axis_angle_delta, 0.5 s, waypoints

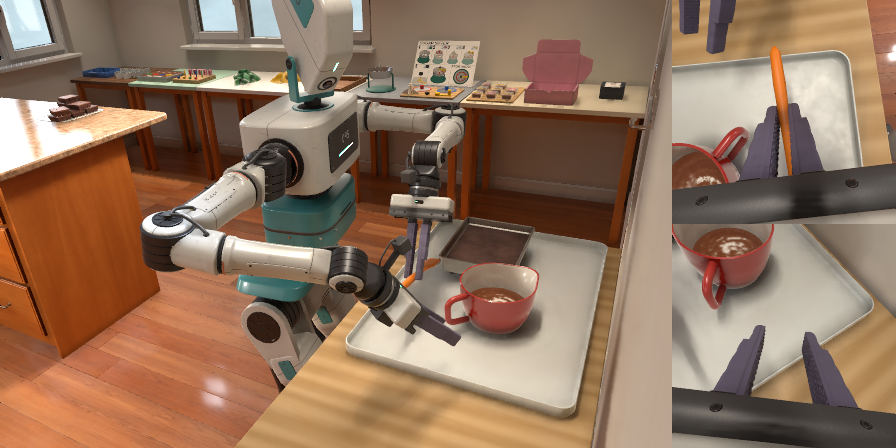R 458 -365 124, 53 47 -70, 66 -75 0, 44. L 366 -219 144, 0 -54 -84, -100 6 -4, 12. Base. Camera 596 -1194 762, -34 83 -44, 94 35 -7

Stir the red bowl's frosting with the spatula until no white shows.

right position: -0.8 2.1 0.0; rotation: -0.92 0.35 -0.20 0.1
left position: 8.8 1.2 10.4; rotation: -0.96 -0.03 0.27 26.8; gripper: 0.0
base: 0.0 0.0 0.0
